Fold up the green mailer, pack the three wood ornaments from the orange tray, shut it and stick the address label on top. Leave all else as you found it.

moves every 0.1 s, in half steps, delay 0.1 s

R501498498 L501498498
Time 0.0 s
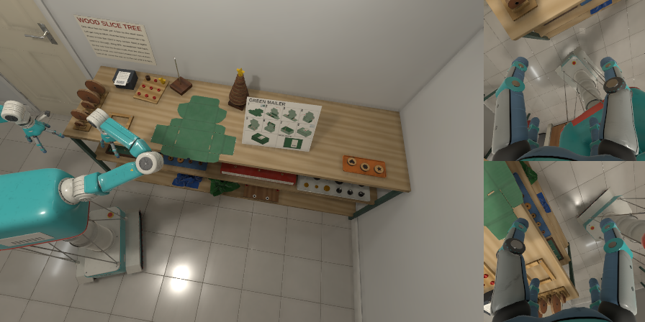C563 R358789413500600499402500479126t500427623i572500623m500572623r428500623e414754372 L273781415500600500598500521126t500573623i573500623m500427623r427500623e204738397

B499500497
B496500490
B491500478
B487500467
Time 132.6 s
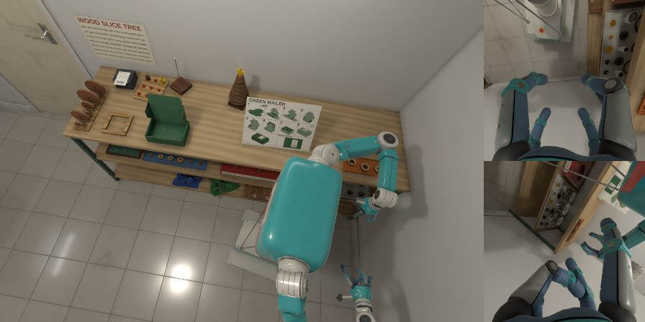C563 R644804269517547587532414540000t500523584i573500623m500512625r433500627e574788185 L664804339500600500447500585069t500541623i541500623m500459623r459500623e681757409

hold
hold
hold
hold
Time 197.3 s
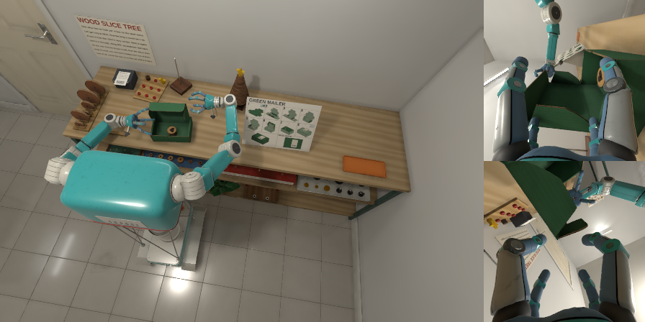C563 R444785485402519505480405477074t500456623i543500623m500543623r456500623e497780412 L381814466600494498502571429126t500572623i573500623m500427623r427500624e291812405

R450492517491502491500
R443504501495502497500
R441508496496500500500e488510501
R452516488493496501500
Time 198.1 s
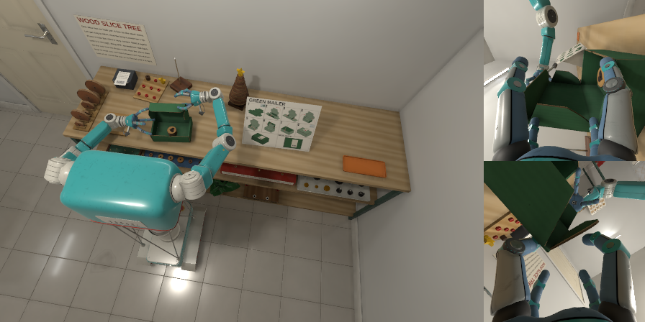C563 R426788481403526500475406479074t500456623i543500623m500544623r456500623e495785410 L381814466600494498502571429126t500573623i573500623m500427623r427500623e292812405

R496520448548486498500
R494528447550486499500
R490534447550484499500t500498501 Lr482500490
R491538448548484498500i502500501e514542460
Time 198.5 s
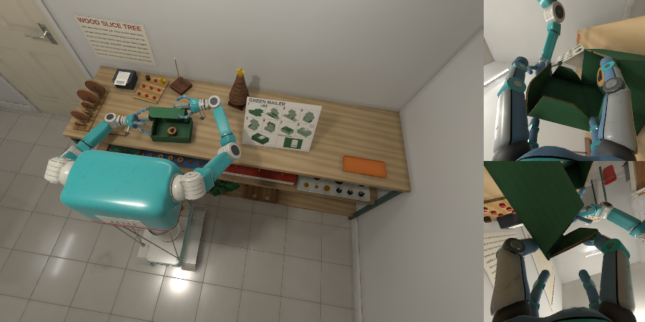C563 R426791470403526501478420444073t500458622i543500623m500544623r456500623e500794402 L381814466600494495501570429126t500574623i573500623m500427623r429500623e292812405

R490546450547484498500t500497501e513540459 Lr481500490
R490556454546484499500i503500501e505544460 Lt500522486r480500490
R490560459543482500500 Lr479500489
R490570468531486496500t500501500i501500500m500499500r501500500 Lt500520487
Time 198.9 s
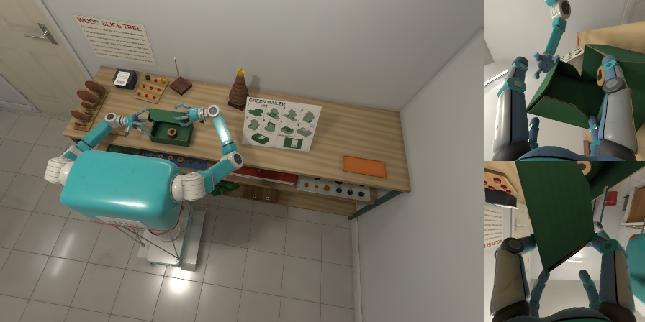C563 R426796461403524502486454412085t500446623i534500622m500544623r456500623e502801395 L381814465600495494499569428126t500575623i573500623m500427623r430500624e292812406

R489576478518488496500t500511500i499500500m500493500r507500500 Lr478500488
R491576486511490497500t500522500i497500500m500486498r514500498 Lt500520487
R492578489507492495500t500531500i495500499m500479496r521500496 Lt500520487r478500487
R492574494497494496500t500530501i501500501m500488497r512500497 Lt500519488
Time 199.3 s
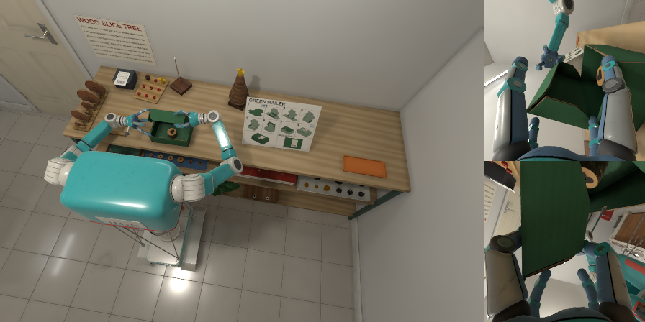C563 R425801458403524503491474404087t500434620i520500618m500534622r465500622e502805391 L381814465600495494499570429126t500575623i573500623m500427623r429500625e292812406

R500502509497500501500t500529502i506500503m500497500r503500500 L500502509498500499500
Lr479500486
L499506506r480500486
Lt500513492r481500486
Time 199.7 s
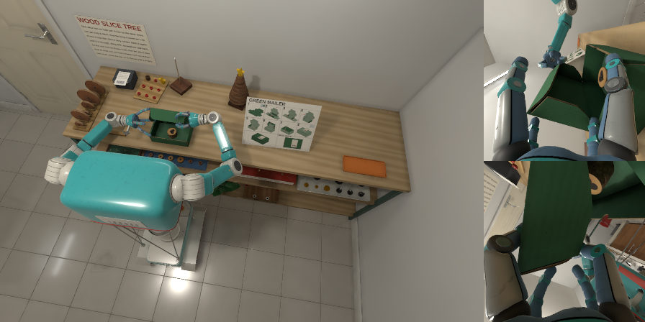C563 R425800459403524504491478403080t500434620i518500618m500527621r472500621e502805391 L382813466600493493499569427126t500579620i573500623m500427623r426500624e293812406

Lt500512492r482500486
Ri507500502m500501500r499500500 Lt500511493r483500486
R499508502t500523503i515500504m500509502r491500502 Lt500510494r484500486
R500506504t500513503i530500505m500522503r478500503 Lt500508495r484500488
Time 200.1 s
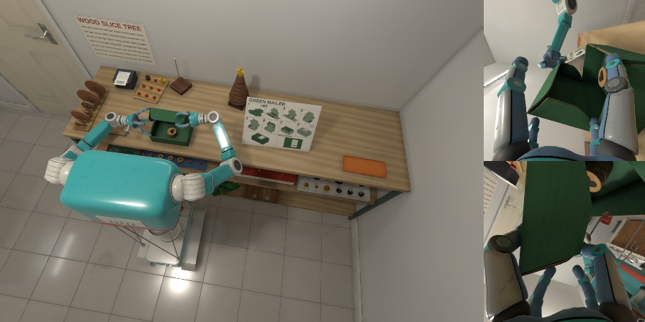C563 R425800458403524503491476403081t500434620i520500619m500528621r471500621e501805392 L382813466600494493499569428126t500579620i573500623m500427623r426500621e293812406

R499506506t500507503i539500505m500529502r472500502 L497508501t500507495
R500506509i542500503m500523500r478500500 Lt500506496r484500492
R499500506t500504502i525500499 Lt500505497r484500493
R497498505t500504501i508500498 Lt500503498
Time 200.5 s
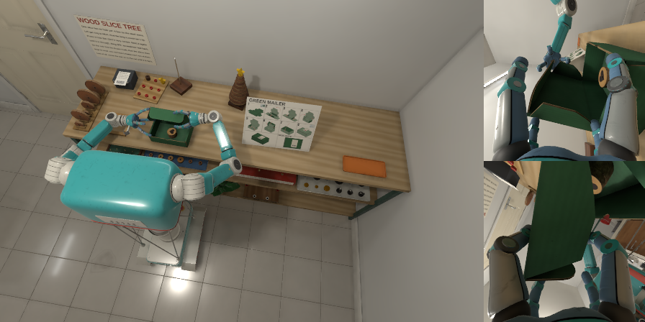C563 R425800460403524503491476403104t500439623i556500624m500556624r444500624e501805392 L382813466600493493499569428126t500579620i573500623m500427623r426500619e293812406

R497496505t500504501 Lt500502499r484500494
R499496506i499500500 L496508503501498503500t500501500
R499494506t500504500i499500500 Lt500501500r485500493
R500494504 Lt500500501
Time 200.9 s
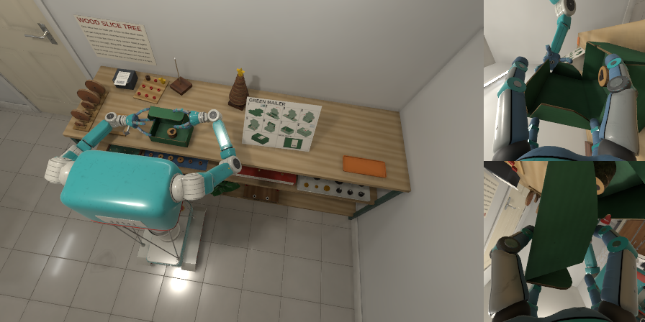C563 R425800461403524503491475404105t500441623i560500623m500559623r441500623e500804394 L382813466600494493499570429126t500578621i573500623m500427623r426500622e293812406

R501496503 Lr485500492
Lt500499501r485500493
Rt500501500 Lt500498500
hold
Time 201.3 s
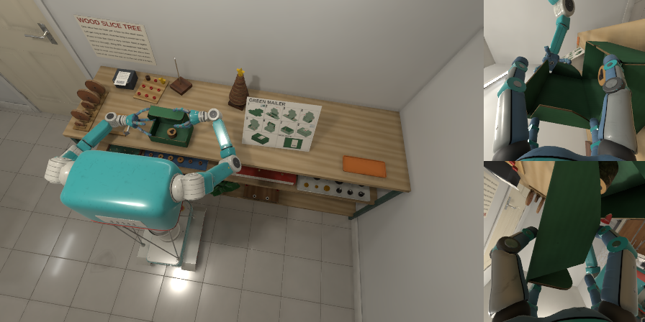C563 R425799462403524503491475404103t500443623i559500623m500559623r441500623e500804394 L382813466600494493500570429126t500576622i573500623m500427623r425500623e293812406

Rt500500501 Lt500497501r487500492
Rt500499500
R507498499t500499500 L497504501r488500492
R522496498 L496498500
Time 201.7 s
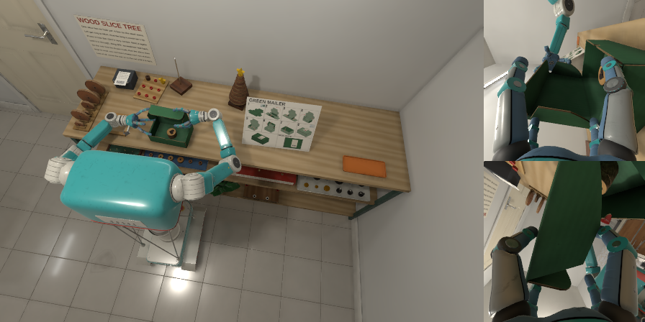C563 R427799462403524503491475404104t500442623i559500623m500559623r441500623e500804394 L381813466600494493500570429126t500573623i573500623m500427623r425500622e293812406

R536494496t500499500 L490496502r488500493
R543490496 L485496503
R544486498496502500500e525486491 L484498505499500502500r492500496
R540484501488506501500e524484493 L487498507498504504500r495500498
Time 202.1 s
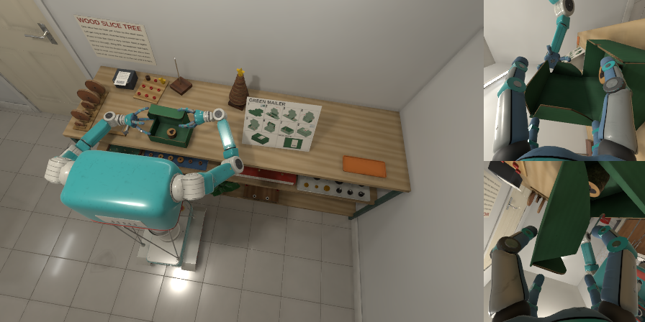C563 R435798461403524503491474404105t500441623i559500623m500559623r441500623e505802392 L379813467600495493499570429126t500573623i573500623m500427623r417500618e291811406

R534484504478510502500e519486494 L493494510500508504500r507500504
R530482507470512505500e516488495 L496494512503510504500r511500506
R525480509464516504500 L499496511504512505500r510500505
R519480510461516504500 L500496509502510505500
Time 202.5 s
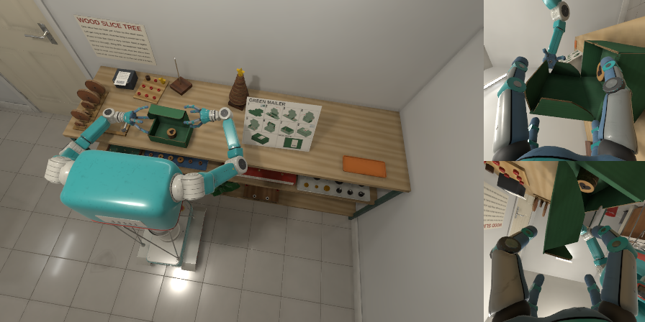C563 R441794463403523507483454413105t500441623i559500623m500559623r441500623e509799391 L378812469599498486492571430126t500573623i573500623m500427623r424500622e293808411

R513478514460518506500 L499496506501506503500
R508478515459520505500 L499498502502504501500
R505478516457518504500
R504476518456520506500
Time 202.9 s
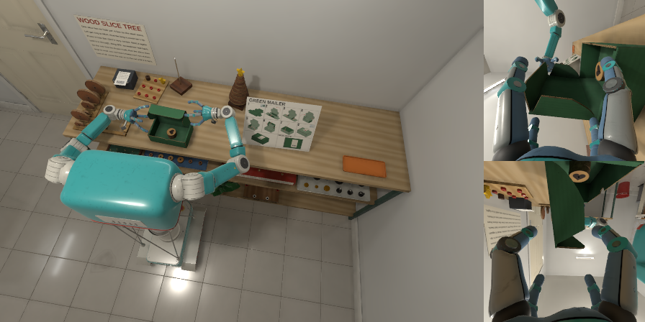C563 R444790468404523514473426438105t500441623i559500623m500559623r441500623e511795392 L378812470598499483488571431126t500573623i573500623m500427623r427500623e294806413

R502476517454520505500
R502476517454520505500e514472507
R504476518456520506500
R502476517456520506500
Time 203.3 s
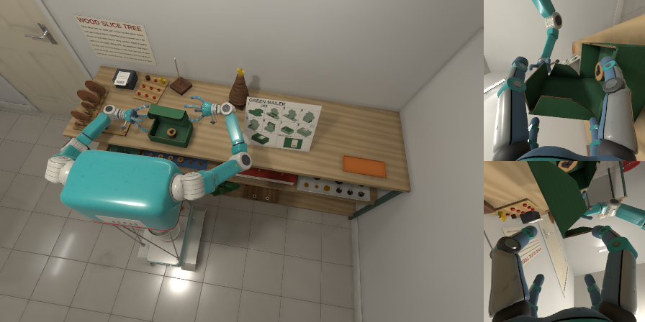C563 R444786471405525519470411467105t500441623i559500623m500559623r441500623e514790393 L378812470599499483488571431126t500573623i573500623m500427623r427500623e294806413

R502482510467514503500
R501490503486506501500
hold
hold
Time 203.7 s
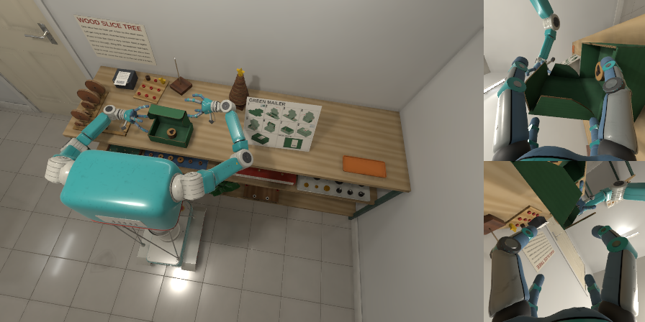C563 R445784473406527522470406483105t500441623i559500623m500559623r441500623e514787394 L378812470599499483488571431126t500573623i573500623m500427623r427500623e294806413

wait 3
R500496496
hold
hold
R500498496496500503500t500499500m500501500r499500500
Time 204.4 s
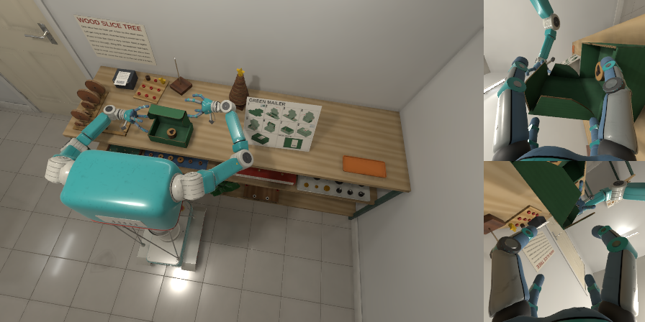C563 R445784473406527522470406483105t500441623i559500623m500559623r441500623e515788394 L378812470599499483488571431126t500573623i573500623m500427623r427500623e294806413

R499506488477504508500t500491500i509500500m500509500r490500500 L500494496502500501500
R498516478455508517500t500489500i513500500m500514500r486500500 L498490492504500502500
R496522473446508521500i511500500m500511500 L497488489504498502500
R496522473446508521500t500494500e511512479 L497488489505498503500
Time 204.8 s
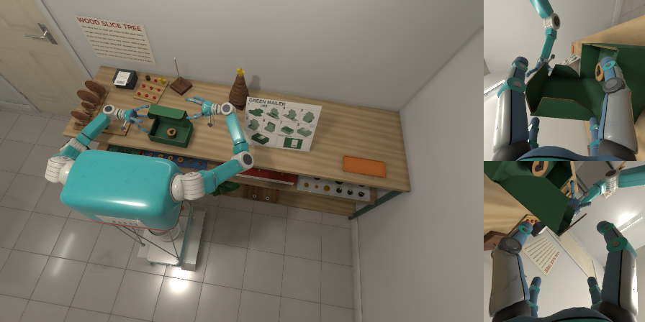C563 R444787469404522519480403511126t500431623i571500623m500572623r428500623e515790391 L378811469599501483488572432126t500573623i573500623m500427623r427500623e293806412

R498522474444508520500e512510477 L498488492
R498522474443508522500e510512476 L498488492504500500500
R498520474445508523500 L497488489506500501500
R496522473446508521500 L497490489505500503500
